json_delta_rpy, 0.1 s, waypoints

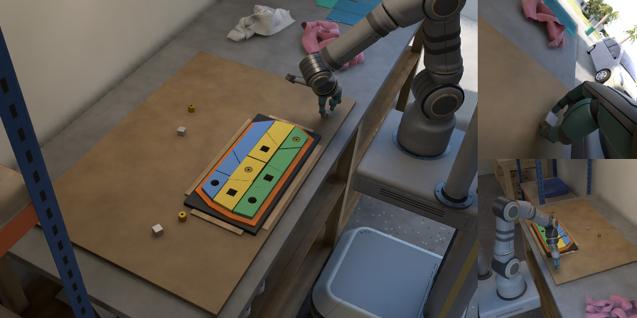R 312 42 875, 0 0 -100, -24 -97 0, 16, tips 13 19 104, 13 59 106, 6 37 62. Base. Camera -33 1183 1798, 34 -64 -69, -88 -48 1

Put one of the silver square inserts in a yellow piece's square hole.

{"arm": {"position": {"x": 0.4, "y": 0.8, "z": 1.0}, "rotation": {"roll": 0.0, "pitch": 0.0, "yaw": 0.1}, "grip": 0.09, "thumb": {"thumb_x": 0.1, "thumb_y": 6.2, "thumb_z": 0.0}, "index": {"index_x": 0.0, "index_y": -7.2, "index_z": 0.0}, "middle": {"middle_x": 0.0, "middle_y": 0.6, "middle_z": -0.5}}, "base": {"forward": 0.0, "left": 0.1, "turn_left": 0.0}}
